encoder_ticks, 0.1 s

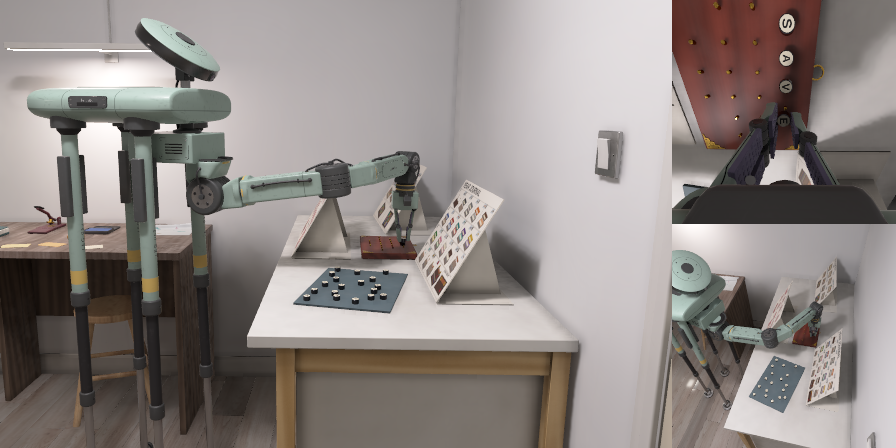R joints -2 98 -88 67 96 -95 -35, 736 373 65, 0 -1 -100, 97 26 0, 16. Torso joints 610. Base. Camera 1022 -1515 462, -26 95 -19, 96 27 1
2023,3159,1046,2816,3144,966,1652,16,610,0,0,2048

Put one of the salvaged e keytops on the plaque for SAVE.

2015,3157,1046,2807,3141,969,1651,9,610,0,0,2048
